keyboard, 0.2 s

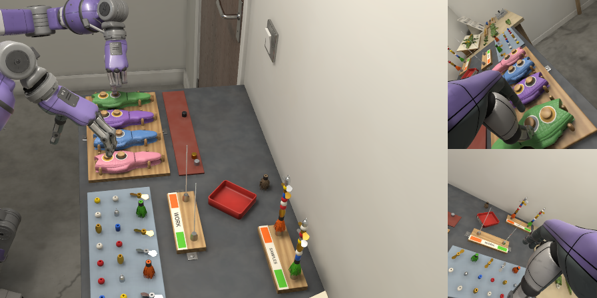R -245 786 929, 0 100 0, 100 0 -7, 96, tips 15 -12 123, 21 106 124, 4 106 125, -13 107 122. L -271 1012 1459, -1 100 0, -20 0 98, 15, tips 15 -26 124, 15 -68 126, 6 -44 74, -10 -40 66. Base. Camera 1088, 4 65 76, 100 -6 0

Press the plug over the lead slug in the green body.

L> a7 f1 s1
